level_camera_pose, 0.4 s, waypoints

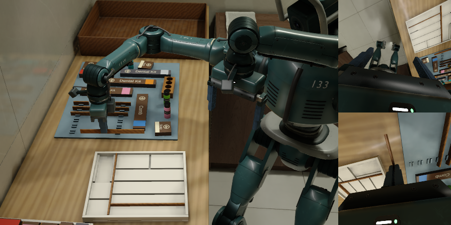R -217 876 1023, 2 100 1, 2 -1 100, 4. L 150 608 760, 0 100 0, -80 0 60, 110. Base. Camera 956, 0 62 78, 100 0 0
R446719506502600501502499600004 L538652440500600500420500560110 B500500500

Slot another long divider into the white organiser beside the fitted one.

R464719474504600500500500600000 L537652440
